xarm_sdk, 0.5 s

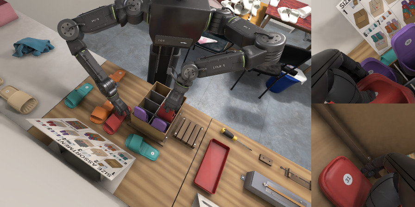R 402 -256 816, 15 -8 -99, 50 87 0, 74, tips 13 -4 104, 20 83 106, 5 83 105, -8 34 56, -18 33 50. L 472 -18 1043, -5 1 -100, -88 46 5, 7, tips 14 -27 104, 21 -46 106, 5 -47 105, -9 -36 47, -18 -35 43. Base. Camera 842 -137 1690, -51 8 -86, -3 99 11
right.set_servo_cartesian([402.2, -255.6, 816.4, 180.0, 9.8, 150.0])
right.set_gripper_position(782)
right.move_thumb(12.6, -3.7, 104.4)
right.move_index(19.6, 82.7, 105.5)
right.move_middle(5.2, 83.3, 105.3)
right.move_ring(-7.9, 33.6, 55.6)
right.move_little(-17.7, 32.8, 50.0)
left.set_servo_cartesian([472.1, -18.2, 1043.2, 177.0, -1.0, -117.6])
left.set_gripper_position(77)
left.move_thumb(13.8, -26.6, 104.1)
left.move_index(20.6, -46.3, 105.7)
left.move_middle(5.3, -46.7, 105.2)
left.move_ring(-9.0, -36.0, 46.9)
left.move_little(-18.4, -35.0, 43.1)
base.move(0.0, 0.0, 0.0)

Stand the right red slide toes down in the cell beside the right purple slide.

right.set_servo_cartesian([402.1, -255.3, 812.8, 180.0, 9.9, 150.0])
right.set_gripper_position(580)
right.move_thumb(12.5, 6.4, 105.1)
right.move_index(19.6, 77.7, 105.5)
right.move_middle(5.3, 78.6, 105.2)
right.move_ring(-8.0, 33.6, 54.7)
right.move_little(-17.5, 32.8, 50.0)
left.set_servo_cartesian([477.3, -12.5, 999.2, 176.8, -4.9, -117.6])
left.set_gripper_position(0)
left.move_thumb(17.0, -42.4, 98.5)
left.move_index(18.1, -36.5, 101.7)
left.move_middle(5.1, -41.3, 102.6)
left.move_ring(-9.2, -36.2, 46.6)
left.move_little(-17.9, -34.1, 43.8)
base.move(0.0, -0.1, 0.0)
